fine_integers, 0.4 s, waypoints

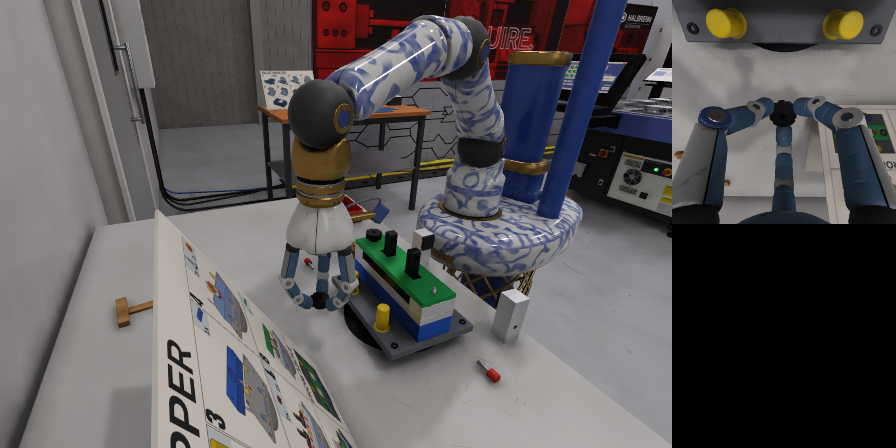R 641 90 80, 0 -1 -100, 72 69 0, 23, tips 0 -20 147, 17 10 147, -17 10 146. Base. Camera 899 411 394, -60 -67 -44, -75 66 2
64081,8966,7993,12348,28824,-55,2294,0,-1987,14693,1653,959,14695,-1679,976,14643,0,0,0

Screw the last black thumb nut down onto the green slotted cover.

60206,13457,15329,11912,29030,-128,784,0,-1388,14393,1004,458,14345,-1137,635,14396,1,6,0
